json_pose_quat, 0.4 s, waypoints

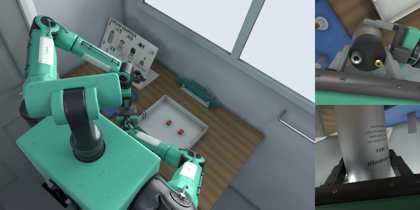R 502 290 107, 69 66 -31, -69 72 0, 79. L 498 287 197, 0 0 -100, -72 -70 0, 67. Base. Camera -99 -277 1270, 51 31 -80, 60 -79 7
{"right": {"position": [0.502, 0.290, 0.107], "rotation": [0.547, -0.301, 0.750, 0.218], "gripper": 0.079}, "left": {"position": [0.498, 0.287, 0.197], "rotation": [0.000, 0.922, -0.388, 0.000], "gripper": 0.067}, "base": [0.000, 0.000, 0.000]}

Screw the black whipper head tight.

{"right": {"gripper": 0.069}, "left": {"rotation": [-0.001, 0.949, -0.316, 0.000], "gripper": 0.077}}
